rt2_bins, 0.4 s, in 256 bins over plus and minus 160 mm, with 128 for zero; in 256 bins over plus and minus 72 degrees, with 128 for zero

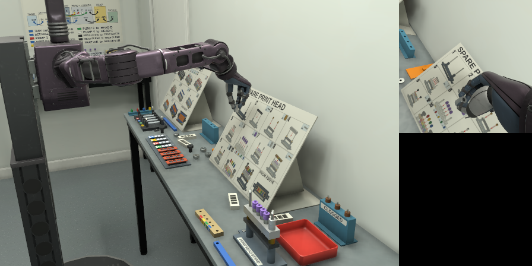R 525 -406 243, 0 0 -100, 96 26 0, 6, tips 12 29 104, 20 49 105, 5 47 105, -9 36 47, -18 35 43. Base. Camera -32 -1450 559, 36 87 -33, 92 -39 -3

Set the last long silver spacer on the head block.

0 128 128 128 128 128 128 255 128 128 128 128 128 128 128 128 128 128 128 128 128 128 128 119 51 110
